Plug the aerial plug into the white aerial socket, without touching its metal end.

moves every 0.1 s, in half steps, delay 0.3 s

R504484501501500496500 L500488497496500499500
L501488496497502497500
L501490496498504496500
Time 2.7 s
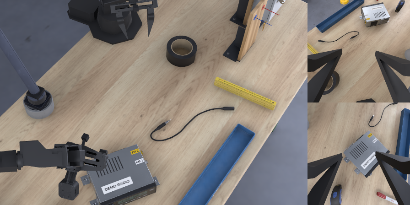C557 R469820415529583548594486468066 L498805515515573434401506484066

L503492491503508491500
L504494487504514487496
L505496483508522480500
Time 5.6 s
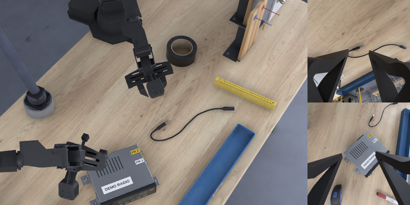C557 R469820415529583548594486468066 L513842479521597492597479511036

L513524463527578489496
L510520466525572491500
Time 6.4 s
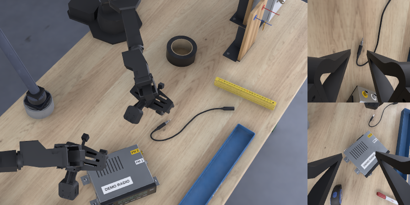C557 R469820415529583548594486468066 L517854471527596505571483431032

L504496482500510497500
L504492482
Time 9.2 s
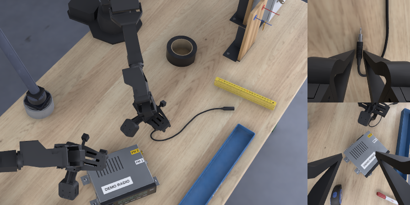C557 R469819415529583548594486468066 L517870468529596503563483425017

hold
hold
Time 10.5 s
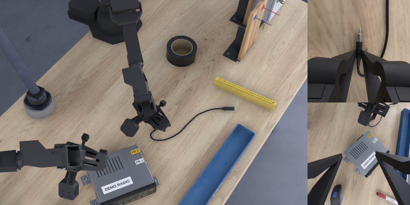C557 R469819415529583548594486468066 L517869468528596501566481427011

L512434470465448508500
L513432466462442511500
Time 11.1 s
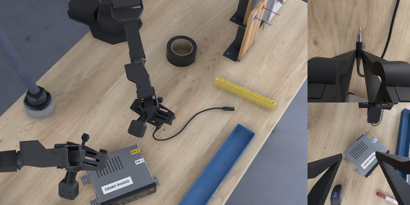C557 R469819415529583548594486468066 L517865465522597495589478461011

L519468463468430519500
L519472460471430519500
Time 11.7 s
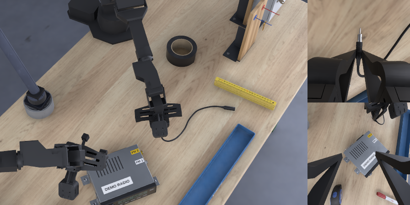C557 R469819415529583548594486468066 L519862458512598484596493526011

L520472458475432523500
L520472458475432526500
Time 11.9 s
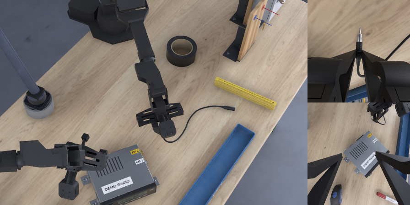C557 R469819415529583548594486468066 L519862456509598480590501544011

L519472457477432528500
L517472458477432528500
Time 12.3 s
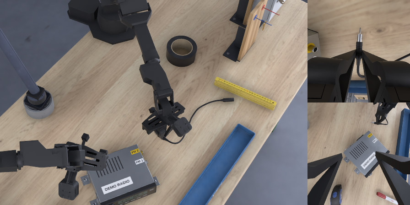C557 R469819415529583548594486468066 L521861451503596474565518574011

L516472457481436529500
L514474459482438530500
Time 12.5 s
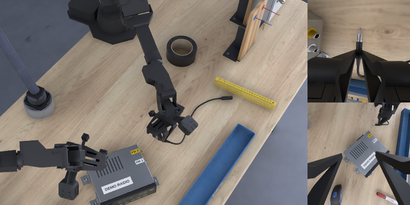C557 R469819415529583548594486468066 L521861448500595470549526583011

L513474460484442529500
L513474463484448526500
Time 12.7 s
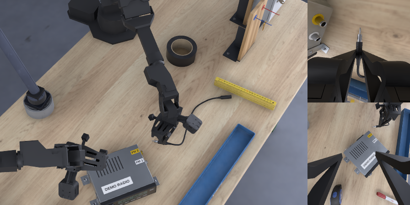C557 R469819415529583548594486468066 L522861446499595468535531589011

L513474466485452524500
L512474467485454524500
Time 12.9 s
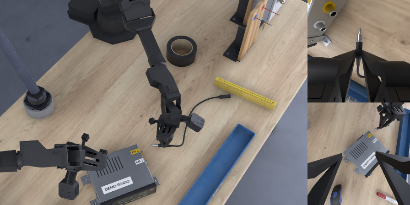C557 R469819415529583548594486468066 L522861443496593464513536592011

L510474469487458523500
L511476471488462522500
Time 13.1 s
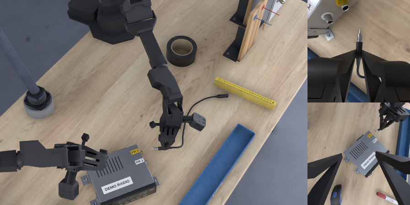C557 R469819415529583548594486468066 L522861442495592462502538593011

L509474473489466520500
L508474474489468517500
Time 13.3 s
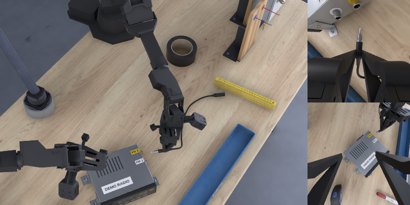C557 R469819415529583548594486468066 L522862440492591459484539591011

L506474476491472516500
L501472476490480510500
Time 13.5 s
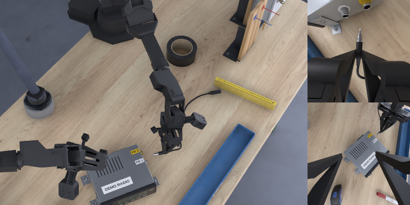C557 R469819415529583548594486468066 L522862439491590458474539588011

L497472477492490506500
L495472479
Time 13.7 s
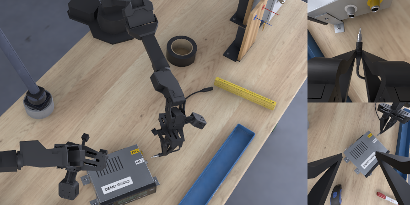C557 R469819415529583548594486468066 L522862438490590457468538587011

L492474482
hold
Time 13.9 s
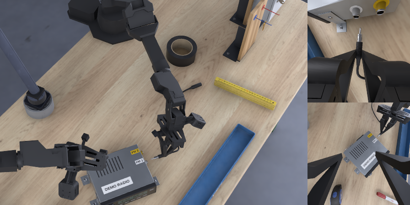C557 R469819415529583548594486468066 L522862437489589456463538585011

hold
hold
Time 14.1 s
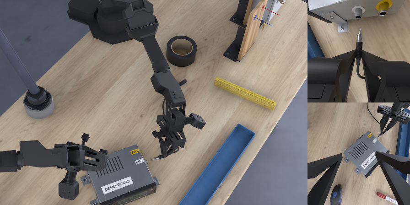C557 R469819415529583548594486468066 L522862437489589456462538585011

hold
L494472486
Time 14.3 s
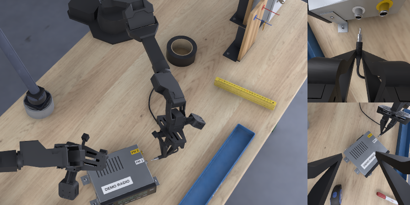C557 R469819415529583548594486468066 L522862436489589456463538585011

hold
hold
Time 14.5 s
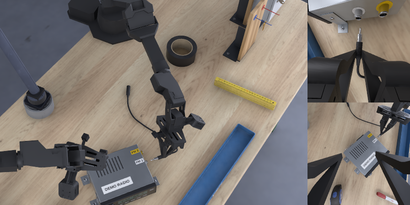C557 R469819415529583548594486468066 L521862436489589456463538585011

hold
hold
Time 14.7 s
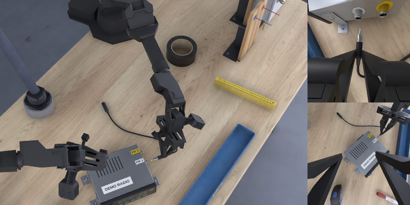C557 R469819415529583548594486468066 L521862436489589456462538585011

hold
hold
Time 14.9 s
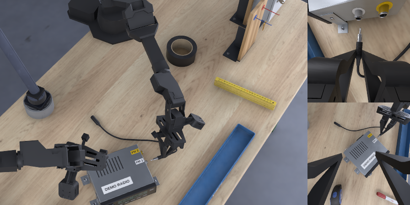C557 R469819415529583548594486468066 L521862436489589456462538585011

hold
hold
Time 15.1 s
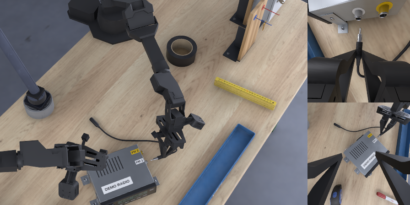C557 R469819415529583548594486468066 L521862436489589456462538585011

hold
hold
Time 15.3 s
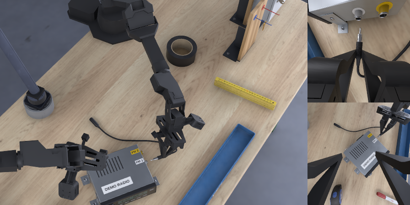C557 R469819415529583548594486468066 L521862436489589456462538585011

hold
L492452482490500499500
L490434479487498496500
L487428476
L484430476487498496500
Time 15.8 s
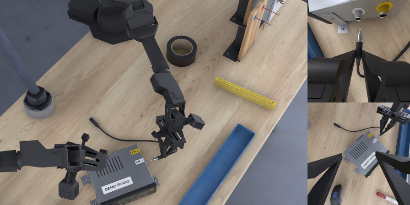C557 R469819415529583548594486468066 L521862436489589456462538585011

L484442476489498497500
L485456481490498499500
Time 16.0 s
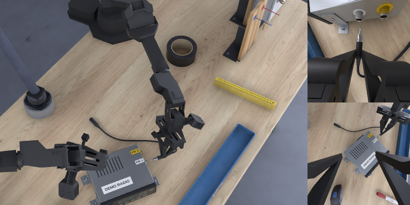C557 R469819415529583548594486468066 L520862436490589456461538584011

L490464482491500497500
L491470483493500499500
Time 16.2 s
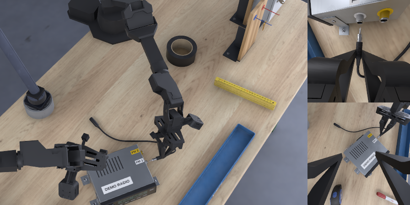C557 R469819415529583548594486468066 L519861435490589455460537584011

hold
L494472486
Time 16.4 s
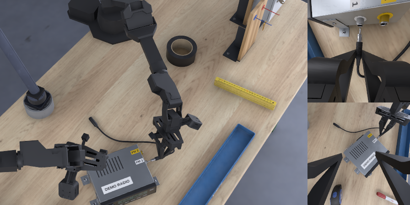C557 R469819415529583548594486468066 L519861435490589455460538584011

hold
hold
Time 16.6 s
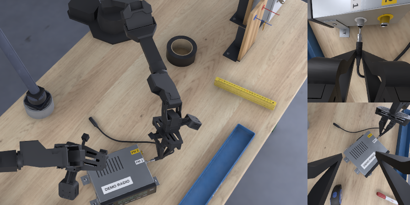C557 R469819415529583548594486468066 L519861435490589455460538584011

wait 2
L490472488
L487472485
L484472485
L484474485
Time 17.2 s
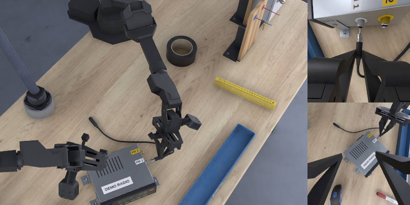C557 R469819415529583548594486468066 L519861435490589455460538584011

L484474485
L487474485
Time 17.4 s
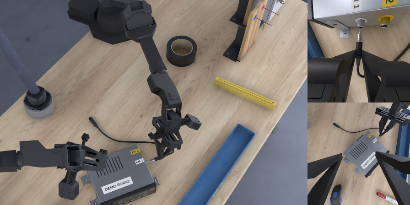C557 R469819415529583548594486468066 L518861434489589455460538584011

L488474486
hold
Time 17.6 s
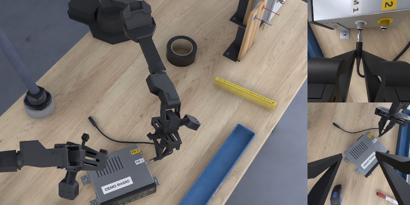C557 R469819415529583548594486468066 L517861434489589455460538584011

hold
hold
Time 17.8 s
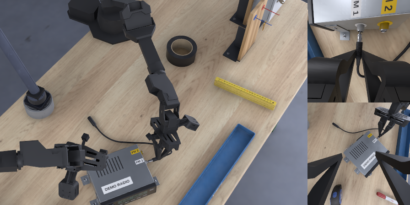C557 R469819415529583548594486468066 L517861434490589455460538584011

hold
hold
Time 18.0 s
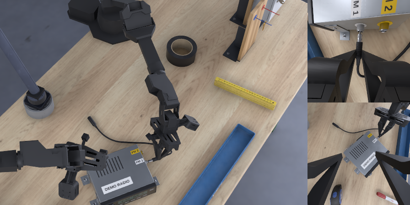C557 R469819415529583548594486468066 L517861434490589455460538584011

hold
hold
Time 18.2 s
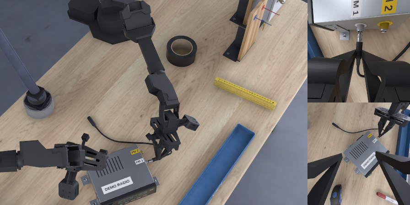C557 R469819415529583548594486468066 L517861434490589455460538584011

hold
L463462481493504499500
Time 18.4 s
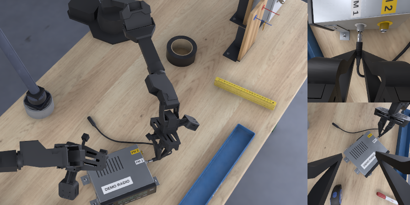C557 R469819415529583548594486468066 L517861434490589455460538584011

L436454475492508500500
L419452473490510502500
L409450469490514502500
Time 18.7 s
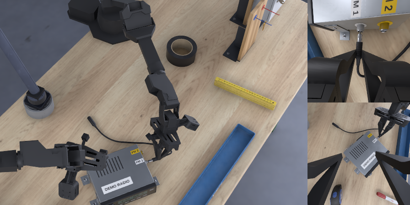C557 R469819415529583548594486468066 L517861434490589455460538584011

L400450469
L394448466490516502500
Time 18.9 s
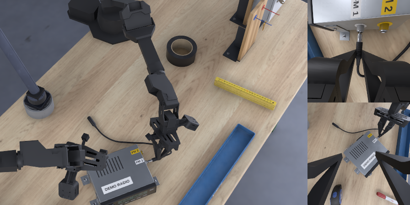C557 R469819415529583548594486468066 L516861434490589455460537583011

L383450464489518503500
L374450461
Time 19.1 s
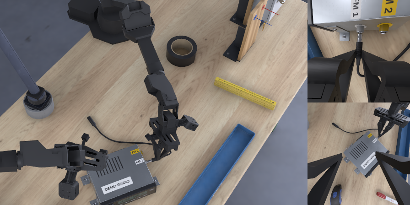C557 R469819415529583548594486468066 L516861434490589455459537583011

L370450460489520503500
L363452459
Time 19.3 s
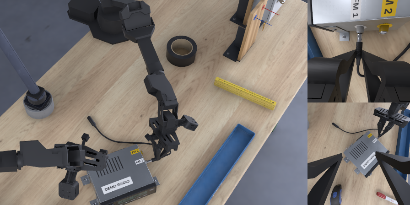C557 R469819415529583548594486468066 L515861433490589455459537583011

hold
hold
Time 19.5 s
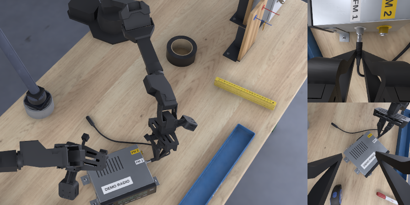C557 R469819415529583548594486468066 L515861433490589455460537583011

L400452466490516502500
L430452472492512500500
L437450473
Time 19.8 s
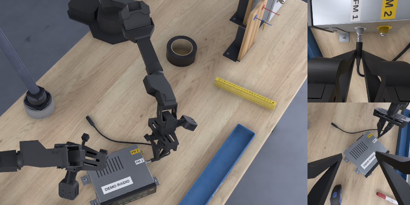C557 R469819415529583548594486468066 L515861433490589455459537583011

L437450471
L430452467489512500500
R501486501 L418454464
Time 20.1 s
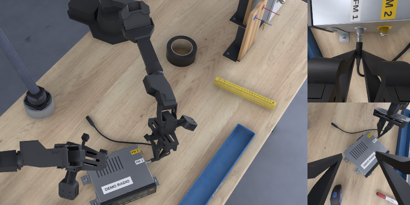C557 R469819415529583548594486468066 L515861434491589456460537584011

L404458462487514502500
L387460459489518503500
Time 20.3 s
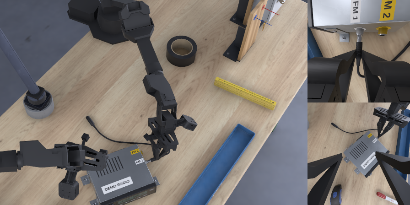C557 R469819415529583548594486468066 L515861434490589456460537584011

L376464460490518505500
L369466461490520505500
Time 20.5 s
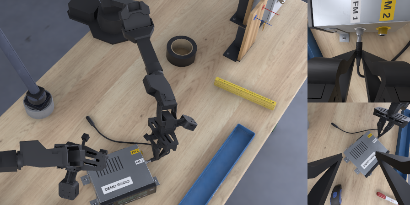C557 R469819415529583548594486468066 L515861433491589456460537584011

L366466461
hold
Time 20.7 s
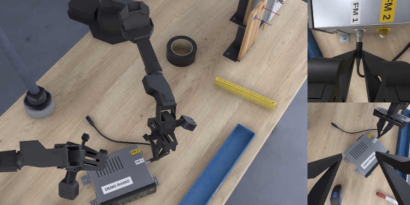C557 R469819415529583548594486468066 L515861433491589456460537584011

hold
L343454462482524505500
L324446463473528502500
L324448465467528500500
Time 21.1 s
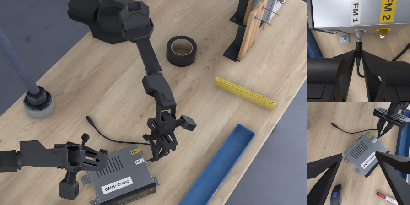C557 R469819415529583548594486468066 L515861433491589456460537584011

L326454465469526498500
L328464461482526502500
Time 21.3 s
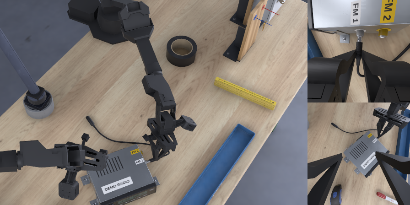C557 R469819415529583548594486468066 L514861433492588453461540583011

L326472457497526509500
L326478457509526514500
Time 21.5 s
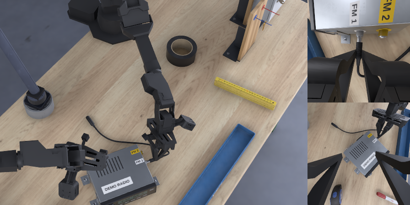C557 R469819415529583548594486468066 L514861433494585447462547580011

L325478458513526515500
L325466461500528511500
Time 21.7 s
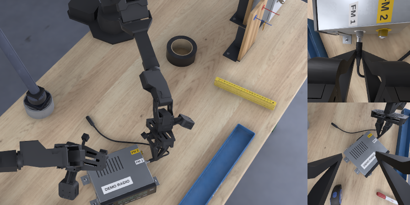C557 R469819415529583548594486468066 L514861433495584446462548579011

L328452464487528505500
L331450464476528499500
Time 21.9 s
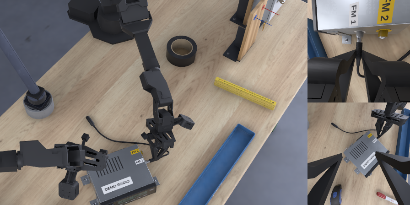C557 R469819415529583548594486468066 L514861433493586450461544581011

L332454465472526498500
L332462459482524502500
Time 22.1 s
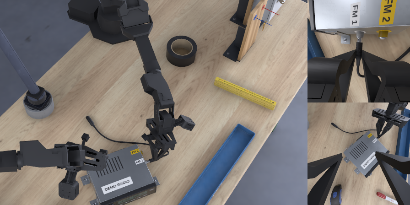C557 R469819415529583548594486468066 L514861433492587452460542582011

L330472455496524510500
L329478457509524514500
